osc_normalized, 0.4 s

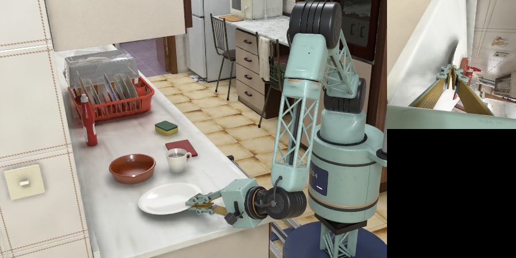R 763 226 33, 47 -81 -36, 19 -31 93, 3. Camera 1141 1347 814, -30 -86 -41, -93 35 -6

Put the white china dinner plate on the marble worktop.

[0.000, 0.000, 0.000, 0.016, 0.007, -0.001, 0.80]
